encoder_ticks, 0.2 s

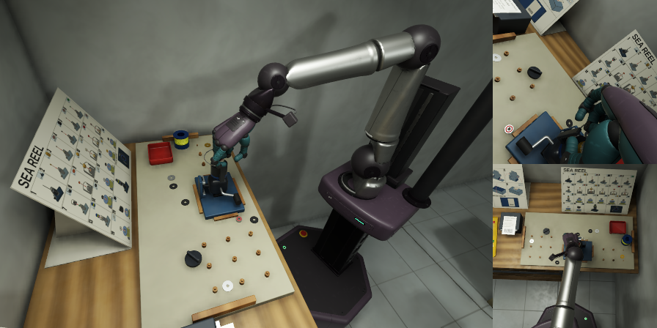R joints 51 5 24 99 14 43 -35, 496 -177 1049, -2 -7 -100, 100 -3 -1, 14, tips 17 27 107, 18 67 108, 6 44 74, -10 40 66, -21 39 59. Torso joints 576. Base. Camera 809 232 1484, -52 -57 -64, -79 61 9
2629,2106,2326,3174,2211,2534,1652,14,17,27,107,18,67,108,6,44,74,-10,40,66,-21,39,59,576,0,0,2048

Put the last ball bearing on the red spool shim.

2552,2075,2353,3286,2016,2383,1778,14,17,27,107,18,67,108,6,44,73,-10,40,65,-21,39,59,576,0,0,2048
